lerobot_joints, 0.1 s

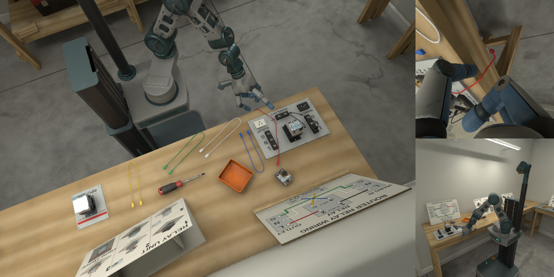R joints -59 101 21 127 13 1 -69, 420 -203 874, 22 -50 -84, 92 40 0, 36, tips 0 -29 159, -24 0 99, 0 26 157, -126 0 136. Torso joints 574. Base. Camera 77 -739 1996, 8 38 -92, 93 -37 -7
{"j1.pos": -59.5, "j2.pos": 100.9, "j3.pos": 20.9, "j4.pos": 127.4, "j5.pos": 13.2, "j6.pos": 1.2, "j7.pos": -69.1, "grip.pos": 23, "thumb_x.pos": 0.0, "thumb_y.pos": -29.4, "thumb_z.pos": 158.6, "index_x.pos": -23.6, "index_y.pos": 0.0, "index_z.pos": 98.6, "middle_x.pos": 0.0, "middle_y.pos": 26.1, "middle_z.pos": 157.3, "ring_x.pos": -126.4, "ring_y.pos": 0.0, "ring_z.pos": 135.5, "t1.pos": 573.6, "forward.pos": 0.0, "left.pos": 0.0, "turn_left.pos": 0.0}

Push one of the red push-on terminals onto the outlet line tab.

{"j1.pos": -65.9, "j2.pos": 101.0, "j3.pos": 23.4, "j4.pos": 133.3, "j5.pos": 20.0, "j6.pos": -12.3, "j7.pos": -63.2, "grip.pos": 21, "thumb_x.pos": 0.0, "thumb_y.pos": -26.6, "thumb_z.pos": 157.5, "index_x.pos": -23.5, "index_y.pos": 0.0, "index_z.pos": 98.9, "middle_x.pos": 0.0, "middle_y.pos": 26.1, "middle_z.pos": 157.9, "ring_x.pos": -126.2, "ring_y.pos": 0.0, "ring_z.pos": 135.7, "t1.pos": 573.5, "forward.pos": 0.1, "left.pos": 0.0, "turn_left.pos": 0.0}
